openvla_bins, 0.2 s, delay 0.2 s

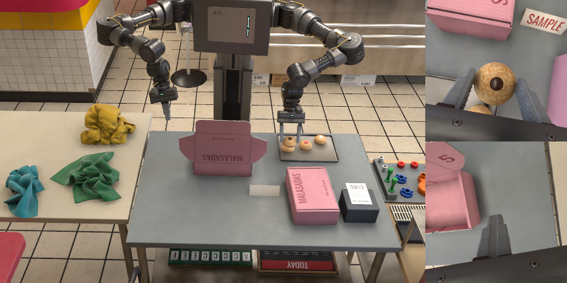R -187 -102 1905, 16 93 34, -99 13 10, 0. L 326 -7 1913, -2 99 15, -100 -3 4, 58. Camera 2092, 0 -78 -62

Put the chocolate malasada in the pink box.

128 128 128 128 128 128 0 90 132 124 128 133 131 126
